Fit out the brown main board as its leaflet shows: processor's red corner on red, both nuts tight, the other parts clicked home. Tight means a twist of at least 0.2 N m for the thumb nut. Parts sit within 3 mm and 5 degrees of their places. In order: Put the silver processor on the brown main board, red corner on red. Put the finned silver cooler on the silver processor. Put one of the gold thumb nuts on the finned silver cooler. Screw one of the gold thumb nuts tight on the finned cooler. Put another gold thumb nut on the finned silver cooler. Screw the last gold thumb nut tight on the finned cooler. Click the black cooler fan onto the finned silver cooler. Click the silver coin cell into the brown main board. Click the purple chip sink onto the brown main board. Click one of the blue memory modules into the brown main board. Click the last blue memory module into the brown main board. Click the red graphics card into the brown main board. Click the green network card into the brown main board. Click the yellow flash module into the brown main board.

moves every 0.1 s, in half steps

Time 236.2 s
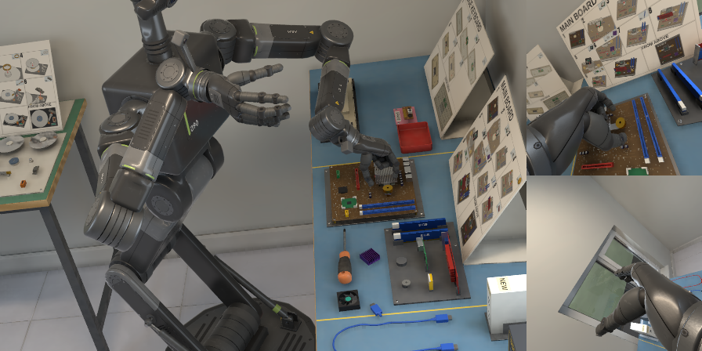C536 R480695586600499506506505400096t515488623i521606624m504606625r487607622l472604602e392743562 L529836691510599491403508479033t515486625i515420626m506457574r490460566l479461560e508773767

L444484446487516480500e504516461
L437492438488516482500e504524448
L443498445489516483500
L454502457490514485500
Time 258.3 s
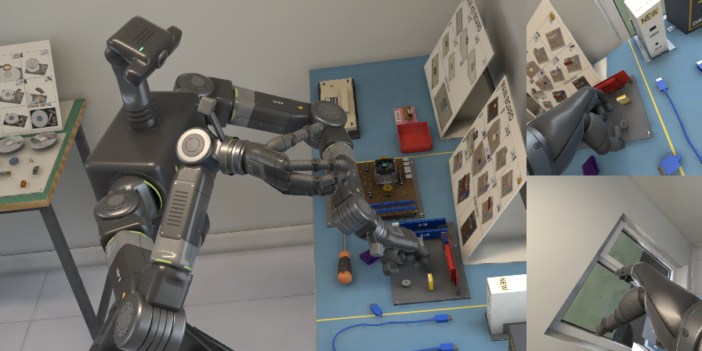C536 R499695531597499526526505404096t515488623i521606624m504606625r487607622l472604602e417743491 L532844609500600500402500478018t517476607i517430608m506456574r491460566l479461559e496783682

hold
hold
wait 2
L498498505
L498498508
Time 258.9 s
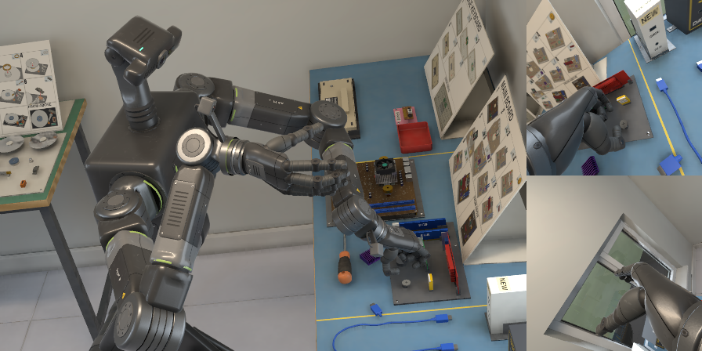C536 R499695531597499526526505403096t515488623i521606624m504606625r487607622l472604602e417743491 L532844609500600499402500478018t517476607i517430608m506456574r491460566l479461559e496783682

hold
hold
hold
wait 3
L498508501
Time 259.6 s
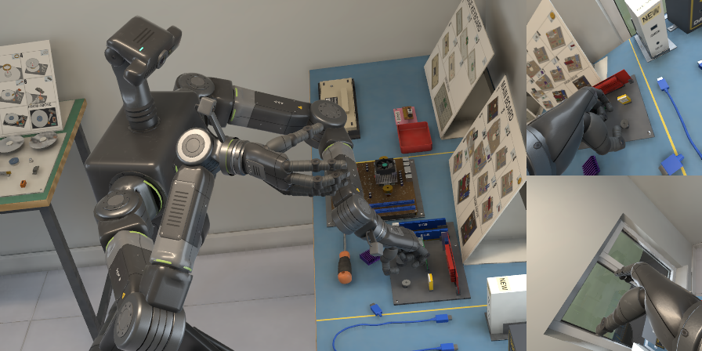C536 R499695531597499526526505403096t515488623i521606624m504606625r487607622l472604602e417743491 L532844610500600499402500478018t517476607i517430608m506456574r491460566l479461559e496783682

L498522501
L498536501
L500544500
L498540501
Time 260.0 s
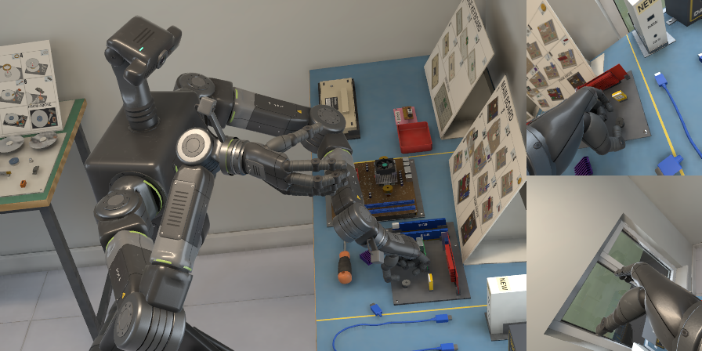C536 R499695531597499526526505404096t515488623i521606624m504606625r487607622l472604602e417743491 L532849610500600500402500478018t517476607i517430608m506456574r491460566l479461559e494786681

L499528503t500497500i500503500
L499514503t500492500i501508500
L498504501t500488500i501512500
Li500505500
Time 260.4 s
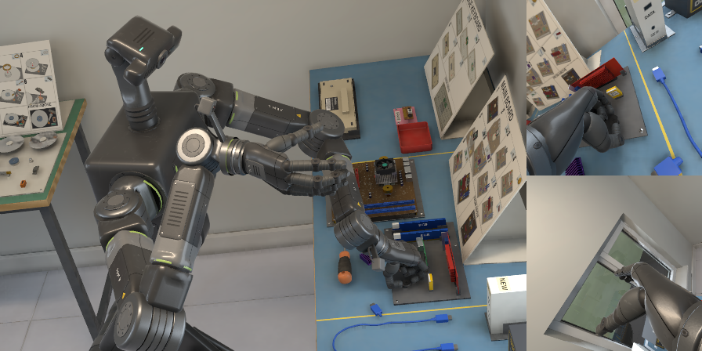C536 R499695531597499526526505403096t515488623i521606624m504606625r487607622l472604602e417743491 L532855609500600499402500478007t517469607i518438608m506457574r491460566l479461559e493788680

L499500503t500496500i500502500
Lt501504498i501503498r500500499
Lt500503497i501506497m500500497r500500497l500500498
Lt500502498i501505498l501500497
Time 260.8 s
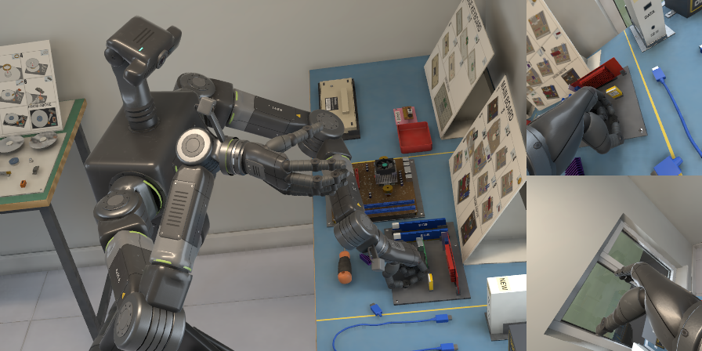C536 R499695531597499526526505404096t515488623i521606624m504606625r487607622l472604602e417743491 L532855609500600499402500478008t517471606i518439607m506457573r491460565l479461559e493788680

Lt500497499i500504499m500500497r500500497
Lm500500497r500500497l501499497
Lm500500497
L499498503m500500497r499500497l500500498
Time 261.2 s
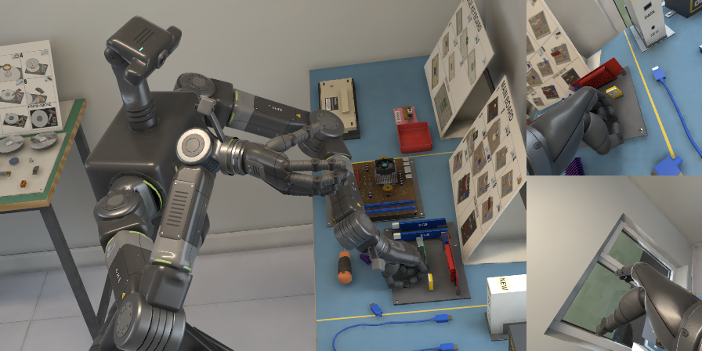C536 R499695531597499526526505404096t515488623i521606624m504606625r487607622l472604602e417743491 L532855609500600499402500478007t517470607i518439608m506457569r491460562l479460555e493788680

Lm500500497l500500498
L499496503
L499486503m500499498r500499498l500499499
L497474506e508484507
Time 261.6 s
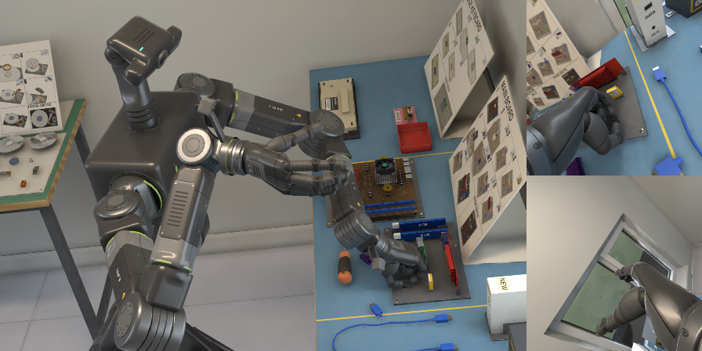C536 R499695531597499526526505403096t515488623i521606624m504606625r487607622l472604602e417743491 L532855610500600500402500478007t518470607i518439608m506456566r490460559l479460553e493788681

L492462523500502500500
L485460544500504500500
L478462569500508500500i501505498r500498499l500499499
L472468588500508500500
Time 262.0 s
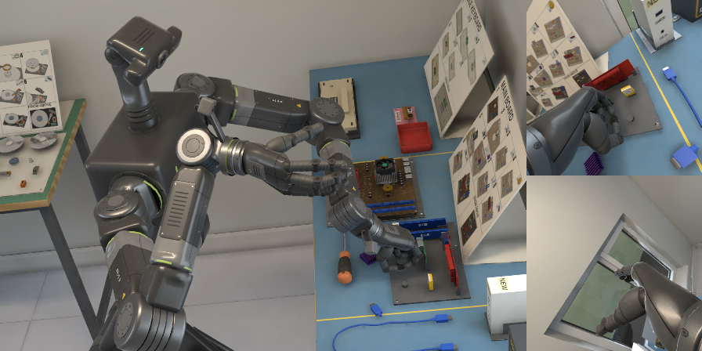C536 R499695531597499526526505404096t515488623i521606624m504606625r487607622l472604602e417743491 L530847617501600499402500481008t518470607i518439608m506456565r490459558l478459552e494784691

L468474601500508500500e483472607
L466480605501508502500e474470607
L465486608501508502500e465470608
L465490608499506503500e455470606
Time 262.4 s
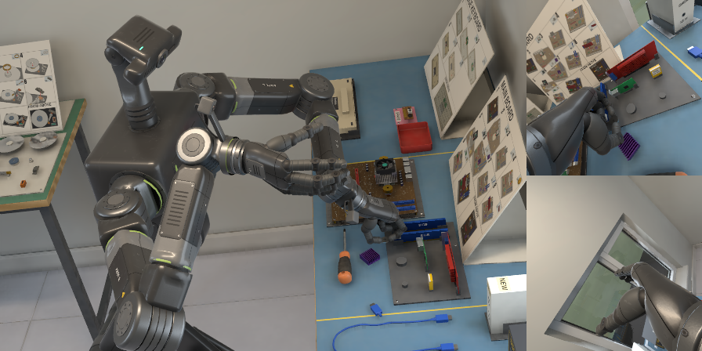C536 R499695531597499526526505404096t515488623i521606624m504606625r487607622l472604602e417743491 L523842639500600500401500486008t518470607i518439608m506456565r490458557l478458552e489778713

L465494608500506500500e447468604
L466494605500506500500
L467498607501506502500
L467500607501506502500
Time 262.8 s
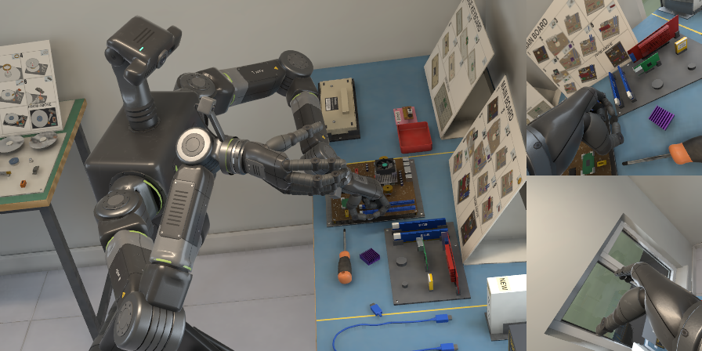C536 R499695531597499526526505404096t515488623i521606624m504606625r487607622l472604602e417743491 L516841661500600499400500491008t518470607i518439608m506456565r490458557l478458552e476771734

L467504607500506500500
L466506605500506500500
L466508605501508502500
L467510602501508502500
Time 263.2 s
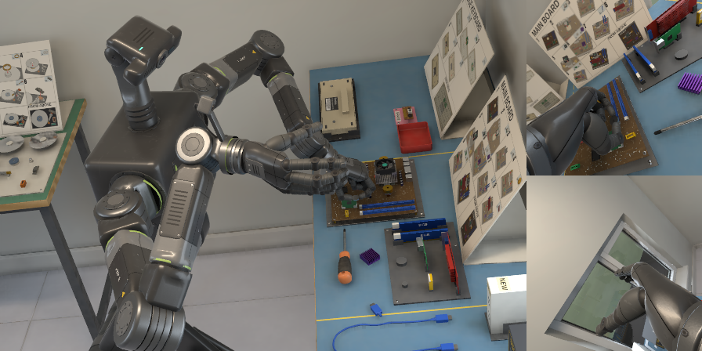C536 R499695531597499526526505404096t515488623i521606624m504606625r487607622l472604602e417743491 L509843683500600500400500496008t518470607i518439608m506456565r490458557l478458552e458761749

L469514599500508500500
L471520593500508500500
L476524577500506500500
L483526552500506500500
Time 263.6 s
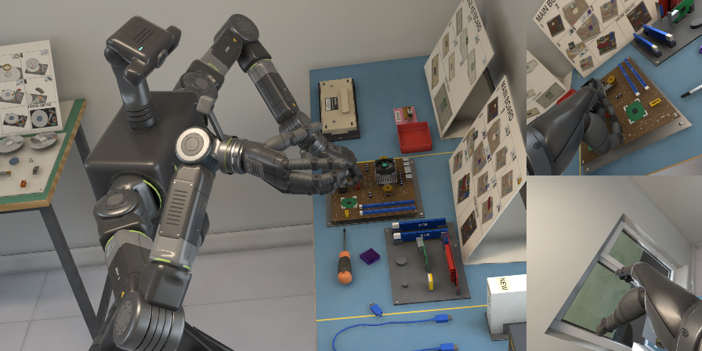C536 R498694532597499526526505404096t515488623i521606624m504606625r487607622l472604602e417743491 L503847702500600500400500501008t518470607i518439608m506456565r490458557l478458552e444752756

L494526526
L499522510
L502512499
L502506499
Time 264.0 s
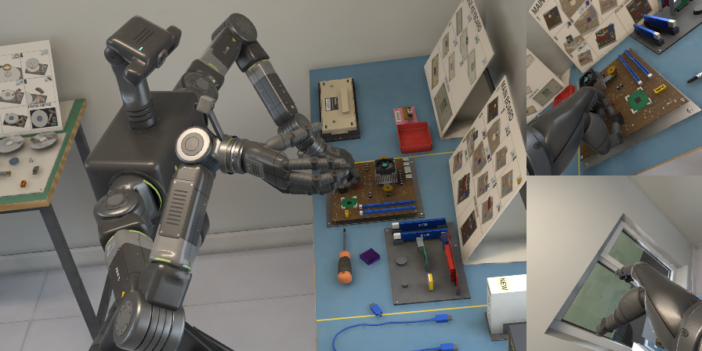C536 R499695532597499526526505403096t515488623i521606624m504606625r487607622l472604602e417743491 L502851705500600500400500503008t518470607i518439608m506456565r490458557l478458552e444752756

hold
hold
hold
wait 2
L502498495
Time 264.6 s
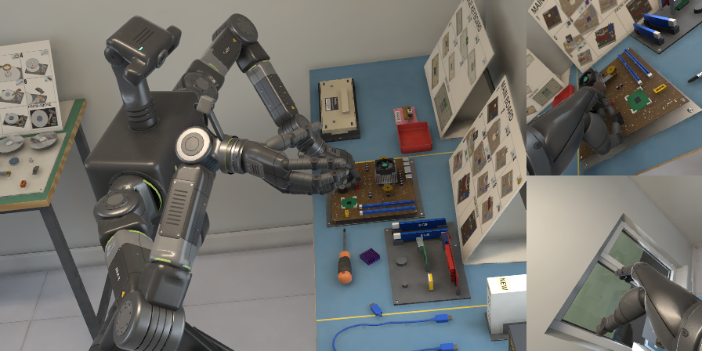C536 R499694532597499526526505403096t515488623i521606624m504606625r487607622l472604602e417743491 L502852705500600500400500503008t518470607i518439608m506456565r490458557l478458552e444752756

hold
hold
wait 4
L500502500
L500506500
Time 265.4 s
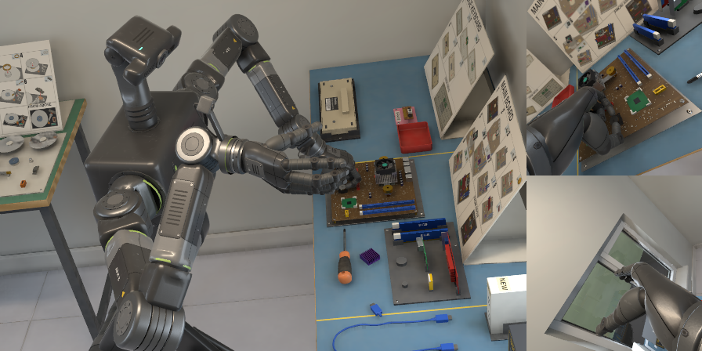C536 R499694531597499526526505403096t515488623i521606624m504606625r487607622l472604602e417743491 L502852705500600500400500503008t518470607i518439608m506456565r490458557l478458552e445753756

L500508500498500501500
L502506499
L502504499
L500504500
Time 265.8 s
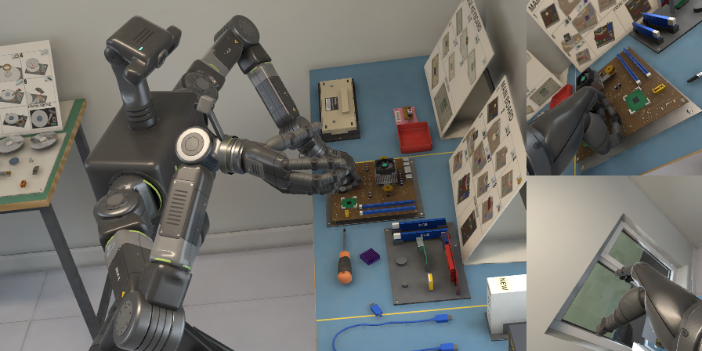C536 R499694531597499526526505403096t515488623i521606624m504606625r487607622l472604602e417743491 L502853705499600499400499503008t518470607i518439608m506456565r490458557l478458552e445753756

hold
L500504500
hold
L500500500
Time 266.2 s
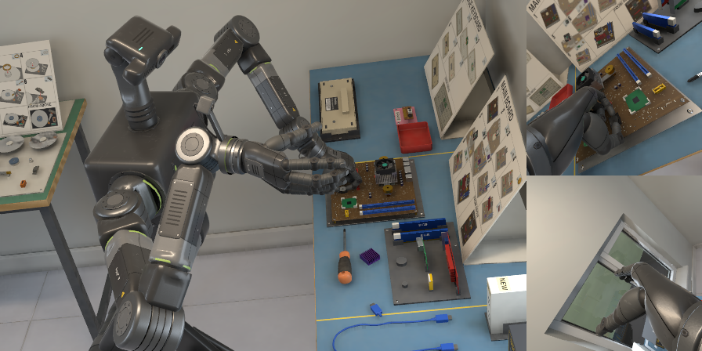C536 R498694531597499526526505403096t515488623i521606624m504606625r487607622l472604602e417743491 L502854705500600499400500503008t518470607i518439608m506456565r490458557l478458552e445753756

hold
hold
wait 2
L500500500
Lt499499499i501505498
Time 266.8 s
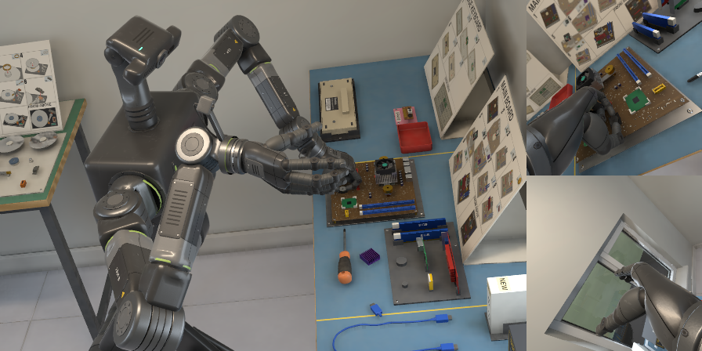C536 R499694531597499526526505403096t515488623i521606624m504606625r487607622l472604602e417743491 L502853705499600499400499503008t518470607i518439608m506456565r490458557l478458552e445753756

Li500502499
Lt500501500i499500500
Li500499500
Lt500502500i500498500
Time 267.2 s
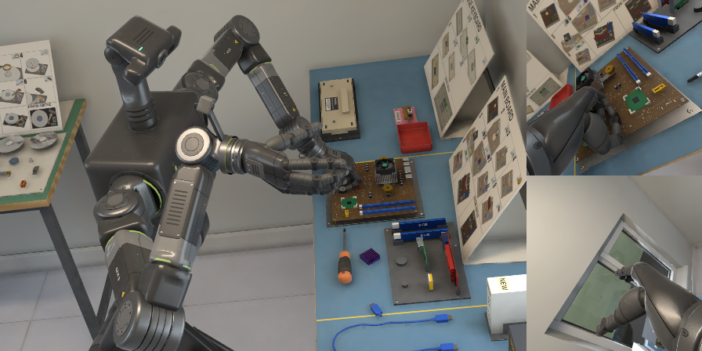C536 R499694531597499526526505403096t515488623i521606624m504606625r487607622l472604602e417743491 L502853705499600499400499503008t518470607i518439608m506456565r490458557l478458552e445753756

Lt500503500i500497500
Lt500504500i499495500
Lt500502500i499495501
Li499495501
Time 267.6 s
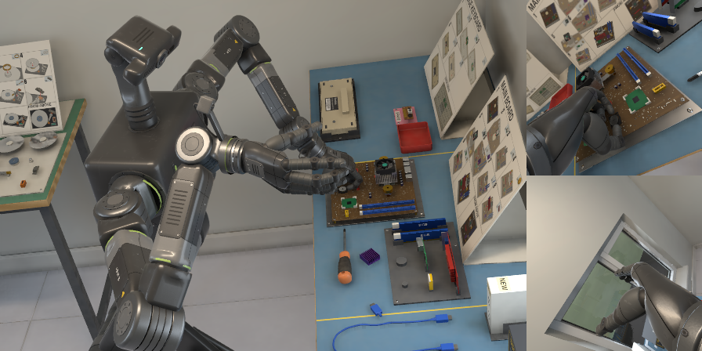C536 R499694532597499526526505403096t515488623i521606624m504606625r487607622l472604602e417743491 L502854705499600499400499503014t518474607i517435608m506456565r490458557l478458552e445753756

L499496498m500500502r500501502l500501501
Li500497500
L502494499i500499500m500501503l500500502
L502494499t499499499i500501499m500501507r500501507l501502506
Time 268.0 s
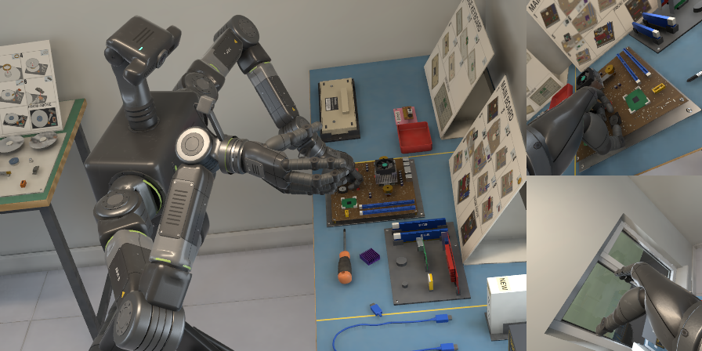C536 R499694531597499526526505403096t515488623i521606624m504606625r487607622l472604602e417743491 L502853705499600499400499503016t518474607i517432608m506456567r490459559l478459553e445753756

L500492500t500494500i501505500m500501507l501502507
Lt500495500m500500505
Li500505500
L501498497i500505500
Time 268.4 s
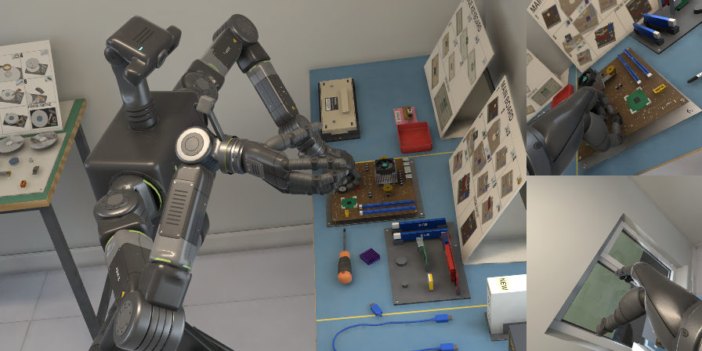C536 R499694531597499526526505403096t515488623i521606624m504606625r487607622l472604602e417743491 L502852705499600499400499503008t518469607i518437608m506457574r490460566l479461560e444752756

Lt500499500i500505500
Lt500498500i501505500
Lt500497500i501505500
L500500500t500496500i501505500
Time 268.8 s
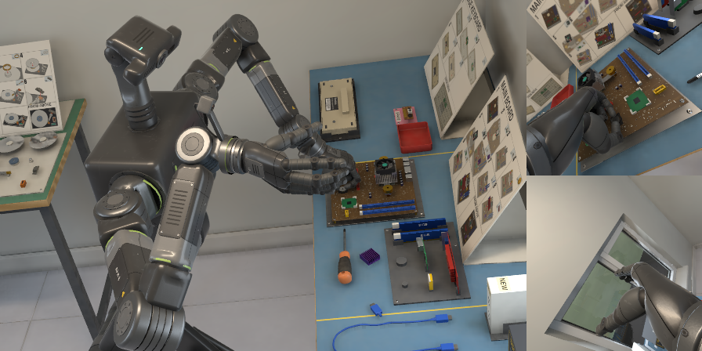C536 R499694531597499526526505403096t515488623i521606624m504606625r487607622l472604602e417743491 L502852705499600499400499503003t517467607i519443608m506457574r490460566l479461560e445753756

L500502500i500505500
Lt500497499i500505499
Lt500497499
Lt500497500i500502500
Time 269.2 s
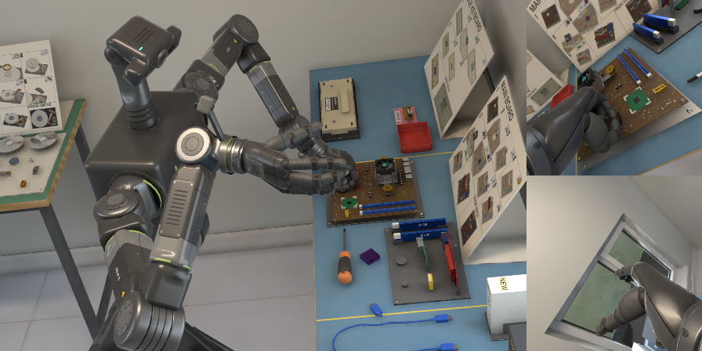C536 R499694532597499526526505403096t515488623i521606624m504606625r487607622l472604602e417743491 L502853705499600499400499503000t518463606i519448608m506457574r490460566l479461560e445753756

Lt500497500
L501502497t500496500
L502510499t500498499
L500518500t501498498i501504498m500500499l500500499
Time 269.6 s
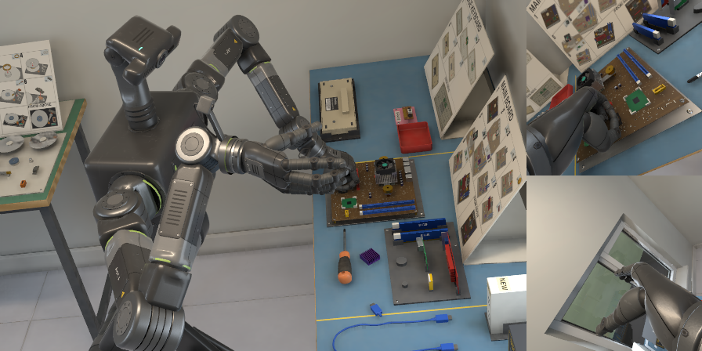C536 R498694531597499526526505403096t515488623i521606624m504606625r487607622l472604602e417743491 L502853705500600499400500503000t517461606i519449607m506457574r490460566l479461560e445753756

L500522500t501494497i501506497m500500497r500500497l500500498
L498520501t502491495i502509495l501500497
Lt501491496m500500497r500500497
Lm500500497r500500497l501499497
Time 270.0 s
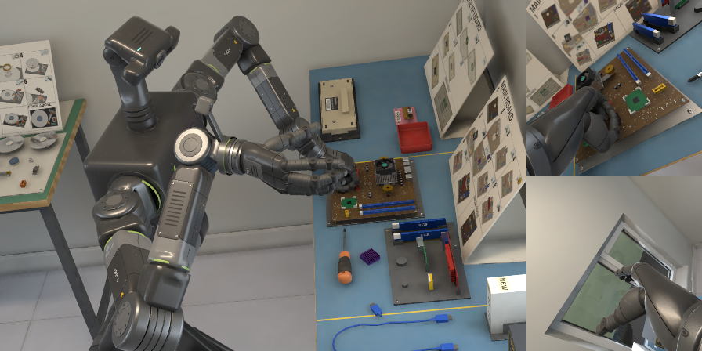C536 R498694531597499526526505404096t515488623i521606624m504606625r487607622l472604602e417743491 L503854705500600499400500503000t517460605i520450606m507457570r490460562l479461557e446754755

Lm500500497r500500497
Lm500500497r500500497l500500498
Lm500500497r500500497l500500498
Lm500500497l500500498
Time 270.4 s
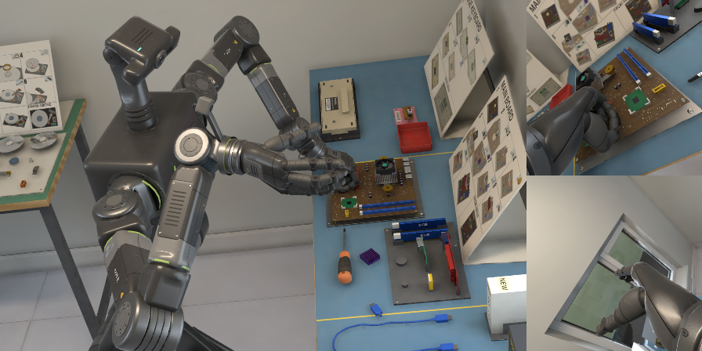C536 R498694531597499526526505403096t515488623i521606624m504606625r487607622l472604602e417743491 L503854705500600499400500503000t517460605i520450606m507456567r490460559l479461554e446754755

Lm500500497r500499498l500499498
Ll500499498
Lm500499498r499499498
L503500501500500500500
L501502502
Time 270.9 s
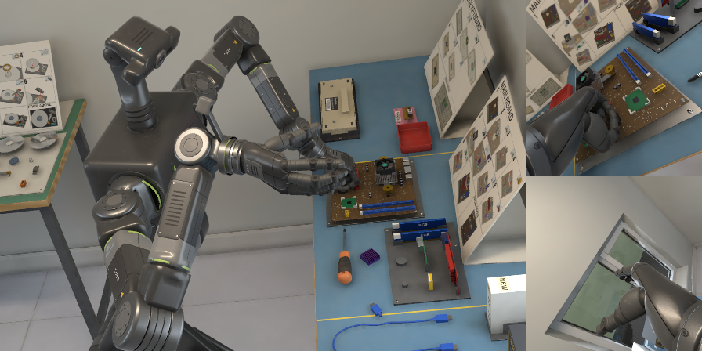C536 R498695531597499526526505403096t515488623i521606624m504606625r487607622l472604602e417743491 L503854705500600499400500503000t517460605i520450606m507456563r490459556l479459551e445753756

L500506500501500502500m500499499r500498499l500499499
L496502500
L496492500
L497484499
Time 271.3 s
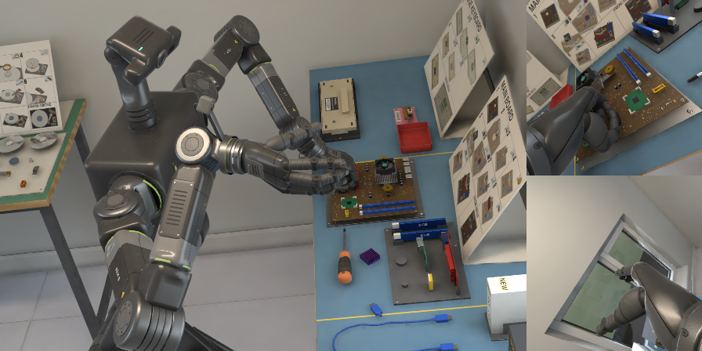C536 R499695531597499526526505403096t515488623i521606624m504606625r487607622l472604602e417743491 L502853705499600499400499503000t517460606i519450607m507455562r490457556l478458551e445753756

L502476499
L502468499
L500462500
L500464500
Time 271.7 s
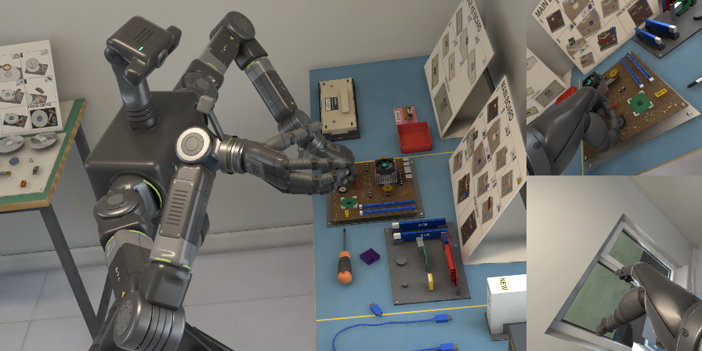C536 R499694532597499526526505403096t515488623i521606624m504606625r487607622l472604602e417743491 L502847705499600499400499503000t517460606i519450607m507455562r490457556l478458551e442750757

L499474498
L499484498t501493497i501505497m500500499r500499499l500499499
L502492499t500499500i500501500
Li501500500m500501501r500501501l500500501
